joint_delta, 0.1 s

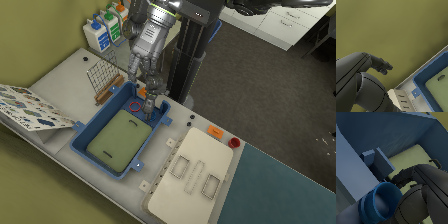R joints 26 9 -69 73 -3 -52 58, 459 34 41, -1 0 -100, 97 26 -1, 66, tips 13 0 104, 20 78 106, 6 78 105, -8 35 49, -18 34 45. L joints 129 25 -114 96 89 -67 70, 566 64 557, 0 0 -100, -100 0 0, 81, tips 13 11 103, 20 -89 104, 5 -90 105, -9 -33 56, -18 -33 50. Torso joints 925. Base. Camera 818 240 903, -44 -13 -89, -50 85 12

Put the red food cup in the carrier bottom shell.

R500501500503501498499501t500499500i500500500m500501500r500499503l500499503 Lt500500500i500500500m500500500r500500500l501500500 B500500500
